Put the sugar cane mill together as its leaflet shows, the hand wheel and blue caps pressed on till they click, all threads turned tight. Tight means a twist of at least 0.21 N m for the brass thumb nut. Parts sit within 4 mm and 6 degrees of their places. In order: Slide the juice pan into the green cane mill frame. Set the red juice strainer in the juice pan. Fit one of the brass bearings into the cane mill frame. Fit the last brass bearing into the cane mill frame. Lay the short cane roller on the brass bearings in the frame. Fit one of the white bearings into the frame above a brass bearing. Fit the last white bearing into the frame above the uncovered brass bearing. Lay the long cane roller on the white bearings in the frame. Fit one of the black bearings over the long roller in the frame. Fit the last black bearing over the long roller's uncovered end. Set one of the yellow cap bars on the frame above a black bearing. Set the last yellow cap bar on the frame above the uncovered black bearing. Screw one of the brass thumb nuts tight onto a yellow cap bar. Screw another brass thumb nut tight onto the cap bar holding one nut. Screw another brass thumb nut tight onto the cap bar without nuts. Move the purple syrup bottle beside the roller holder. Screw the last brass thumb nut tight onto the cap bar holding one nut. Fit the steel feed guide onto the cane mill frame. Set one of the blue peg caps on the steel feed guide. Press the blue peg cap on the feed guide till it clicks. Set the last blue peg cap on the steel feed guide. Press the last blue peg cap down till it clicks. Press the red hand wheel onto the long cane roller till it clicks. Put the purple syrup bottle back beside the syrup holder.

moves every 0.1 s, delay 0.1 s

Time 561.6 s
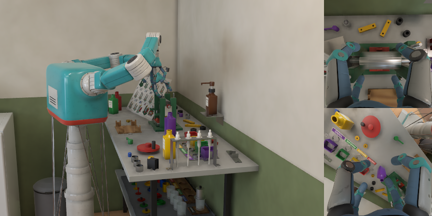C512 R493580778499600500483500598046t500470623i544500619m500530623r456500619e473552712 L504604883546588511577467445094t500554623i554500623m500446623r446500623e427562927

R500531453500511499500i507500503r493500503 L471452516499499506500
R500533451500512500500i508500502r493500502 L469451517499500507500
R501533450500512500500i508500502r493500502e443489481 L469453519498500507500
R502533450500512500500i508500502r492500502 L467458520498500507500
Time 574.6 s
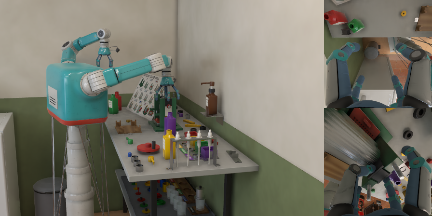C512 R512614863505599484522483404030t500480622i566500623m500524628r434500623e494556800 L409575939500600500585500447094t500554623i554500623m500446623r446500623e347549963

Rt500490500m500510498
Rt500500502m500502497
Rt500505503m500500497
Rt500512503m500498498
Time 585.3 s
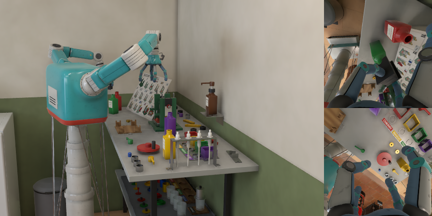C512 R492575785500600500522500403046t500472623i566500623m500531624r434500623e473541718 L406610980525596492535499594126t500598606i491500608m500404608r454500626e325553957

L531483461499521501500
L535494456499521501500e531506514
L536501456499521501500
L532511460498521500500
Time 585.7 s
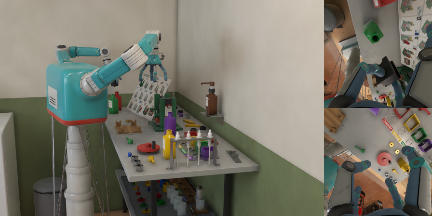C512 R493575785500600500522500403046t500472623i566500623m500531624r434500623e473541718 L422607960519597483566501575126t500598606i491500608m500404608r454500626e338556963

L525525467498521499500
L518541476498521498500
L513552482497521498500
L511557485497521498500
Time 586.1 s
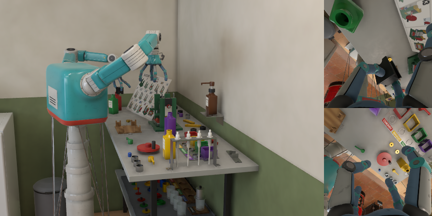C512 R492575785500600500522500403046t500472623i566500623m500531624r434500623e473541718 L430623951514596475584501554126t500598606i491500608m500404608r454500626e350563967

L511557486497521498500
L510552488497519497500e523526504
L508547489498516497500e522524502
R499499499 L504535493499510498500
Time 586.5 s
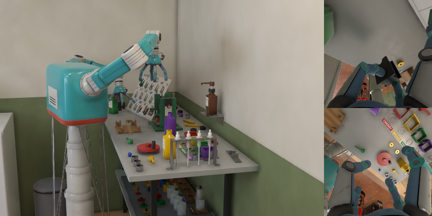C512 R493575785500600500522500403046t500472623i566500623m500531624r434500623e473541718 L434646945509594468596500528126t500598606i491500608m500404608r454500626e360575969

L501525496499505499500
L500517498
L500513500
L500508500
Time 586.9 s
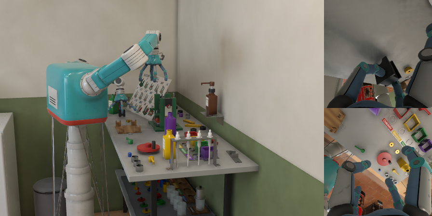C512 R492575785500600500522500403046t500472623i566500623m500531624r434500623e473541718 L435656944508594467597500523126t500598606i491500608m500404608r454500626e363580969

L500505500
hold
hold
L499499500
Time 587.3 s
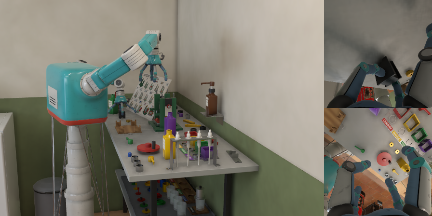C512 R493575785500600500522500403046t500472623i566500623m500531624r434500623e473541718 L435657945508594467597500524126t500598606i491500607m500404608r454500626e363581969

hold
Li499500499r491500500
Li498500498r485500498
Lr485500498
Lr488500498
Li501500500r495500500
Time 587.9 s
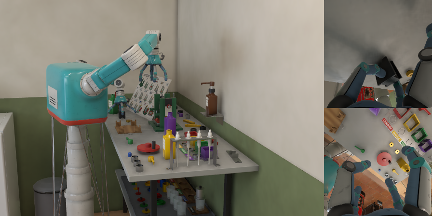C512 R493575785500600500522500403046t500472623i566500623m500531624r434500623e473541718 L435658945508594467597500524126t500598606i490500606m500404608r442500624e363581969

Lr500500501
Li501500501
Lr501500500
Lr500500499
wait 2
L499496501r499500499
L499493502
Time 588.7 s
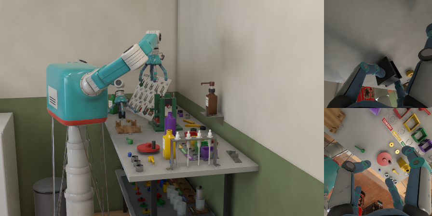C512 R493575785500600500522500403046t500472623i566500623m500531624r434500623e473541718 L435657945508594467597500524126t500598606i491500606m500404608r439500624e363580969

L499484502
L499476501
L499475500
L499480500
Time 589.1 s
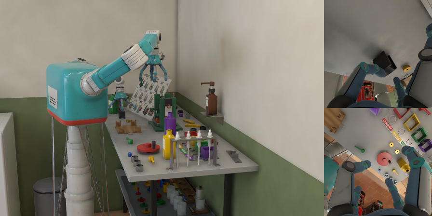C512 R492575785500600500522500403046t500472623i566500623m500531624r434500623e473541718 L434649945508594467597500524126t500598606i491500606m500404608r439500623e361577969

L500488500500501500500
L500495500
hold
hold
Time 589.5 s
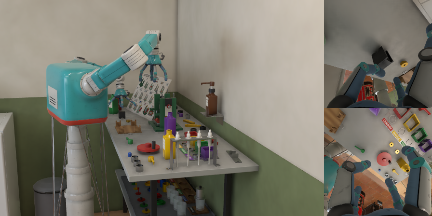C512 R493575785500600500522500403046t500472623i566500623m500531624r434500623e473541718 L434646945508594467597500523126t500598606i491500606m500404608r439500623e361575969

Lt500498502i506500508m500505504r495500500
Lt500487511i519500514m500517512
Lt500475517i516500511m500522514
Lt500477514i519500511m500523512
Lt500466513i522500510m500524510
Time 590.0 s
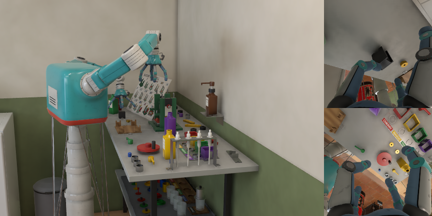C512 R493575785500600500522500403046t500472623i566500623m500531624r434500623e473541718 L434646945508594467597500523126t500577621i506500619m500423621r434500623e361575969

Lt500466508i523500508m500525507
Lt500469504i524500506m500525505
Lt500478499i523500503m500523503
Lt500484496i522500501m500518500
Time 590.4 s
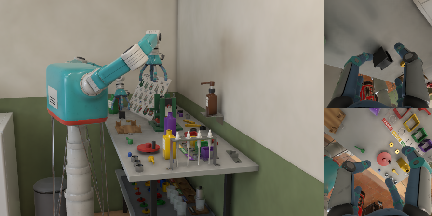C512 R493575785500600500522500403046t500472623i566500623m500531624r434500623e473541718 L434646945508594467597500523083t500544628i530500628m500447627r434500623e361575969

Lt500489496i520500499m500514499
Lt500493497i518500498m500510498
Li518500496m500508497
L499498499500499500500i516500495m500507497
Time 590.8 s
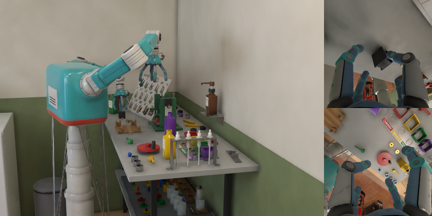C512 R493575785500600500522500403046t500472623i566500623m500531624r434500623e473541718 L434646945508594467597500523053t500530624i552500627m500464627r434500623e361575969

L499498498501493501500m500505497
L500497496503485503500
L500495494504474505500i503500499
L500493492505464506500
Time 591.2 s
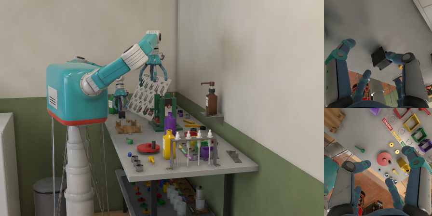C512 R492575785500600500522500403046t500472623i566500623m500531624r434500623e473541718 L435646944510595471592502538046t500530623i565500623m500470623r434500623e360574969

L500492491505457505500
L500492490504455504500e499490499
L500492490503454502500e500489499
L500492490502454501500
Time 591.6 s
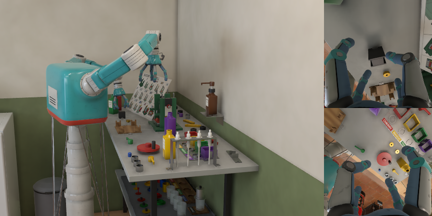C512 R492575785500600500522500403046t500472623i566500623m500531624r434500623e473541718 L435643941518598486552502585046t500530623i566500623m500470623r434500623e359569969

L500493490502455499500
L500494491501459498500
L500494493500467497500
L500496496500478497500
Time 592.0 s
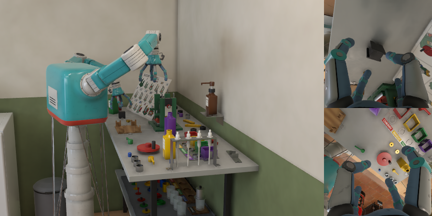C512 R492575785500600500522500403046t500472623i566500623m500531624r434500623e473541718 L436641938524597502492500600046t500530623i566500623m500470623r434500623e361569969

L500498498500489499500
hold
L500498499500499500500
hold
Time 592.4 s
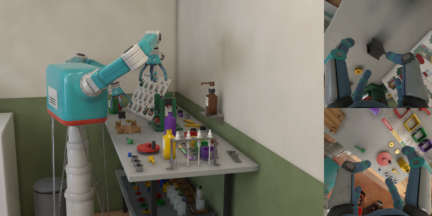C512 R493575785500600500522500403046t500472623i566500623m500531624r434500623e473541718 L436640937525597506478500597046t500530623i566500623m500470623r434500623e362569969

L499499500
hold
L500502501
L501506502
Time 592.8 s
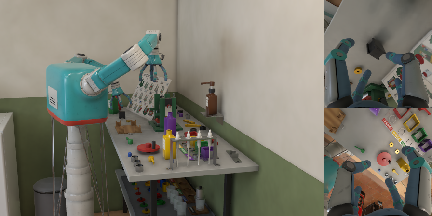C512 R492575785500600500522500403046t500472623i566500623m500531624r434500623e473541718 L436640937525597506477500597046t500530623i566500623m500470623r434500623e362570969

L501511503500499500500
L500514503
L500516501
L500516500
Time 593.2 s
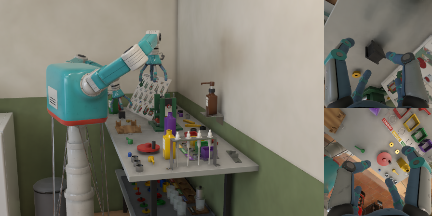C512 R492575785500600500522500403046t500472623i566500623m500531624r434500623e473541718 L436646938525597506477500597046t500530623i566500623m500470623r434500623e363573969

L500513500
L499509500
hold
L499500499
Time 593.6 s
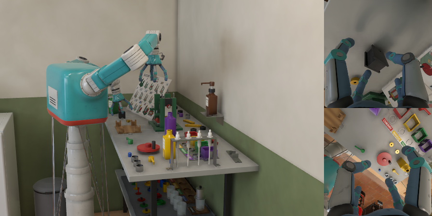C512 R492575785500600500522500403046t500472623i566500623m500531624r434500623e473541718 L436651938525597506477500597046t500530623i566500623m500470623r434500623e363576969

hold
hold
Lt500491500m500508500
Lt500488500m500510502
Lm500510502
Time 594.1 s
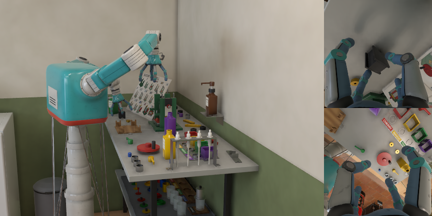C512 R492575785500600500522500403046t500472623i566500623m500531624r434500623e473541718 L436651938525597506477500597032t500521624i566500623m500476624r434500623e363576969

Lm500510501
Lm500513499
Lt500498499m500512499
L500499500t500496498m500512499
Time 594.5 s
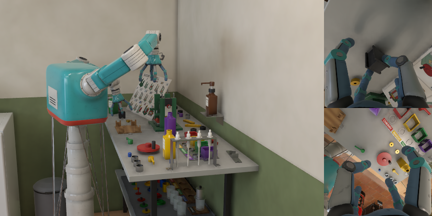C512 R492575785500600500522500403046t500472623i566500623m500531624r434500623e473541718 L436651938525597506477500597026t500521624i566500623m500481626r434500623e363576969

Lt500493496m500515496
Lt500490495
Lt500488494
Lt500486494
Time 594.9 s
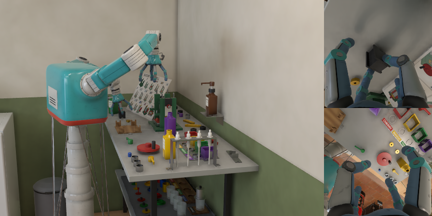C512 R492575785500600500522500403046t500472623i566500623m500531624r434500623e473541718 L436651938525597506477500597025t500520623i566500623m500482628r434500623e364576969

hold
L499499500
L499495500
L500490500
